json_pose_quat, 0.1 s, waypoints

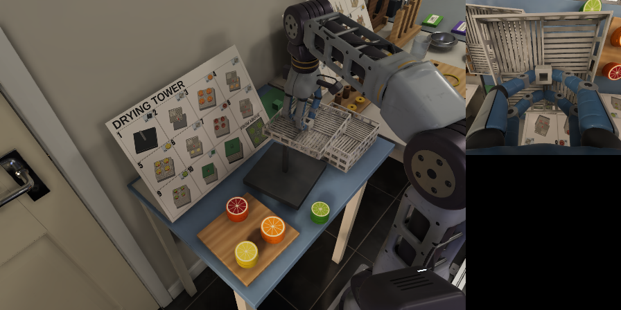R 664 -147 972, 1 0 -100, -11 99 0, 21, tips 18 -18 147, 18 19 147, -18 7 143, -18 -7 143. Camera 301 393 1538, 52 -44 -73, -71 -70 -9
{"arm": {"position": [0.664, -0.147, 0.972], "rotation": [0.003, -0.053, 0.999, -0.002], "gripper": 0.021, "thumb": [0.018, -0.018, 0.147], "index": [0.018, 0.019, 0.147], "middle": [-0.018, 0.007, 0.143], "ring": [-0.018, -0.007, 0.143]}}

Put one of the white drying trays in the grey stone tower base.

{"arm": {"position": [0.676, -0.085, 0.970], "rotation": [0.005, -0.076, 0.997, 0.002], "gripper": 0.005, "thumb": [0.018, -0.007, 0.143], "index": [0.018, 0.003, 0.141], "middle": [-0.018, 0.003, 0.141], "ring": [-0.018, -0.004, 0.142]}}
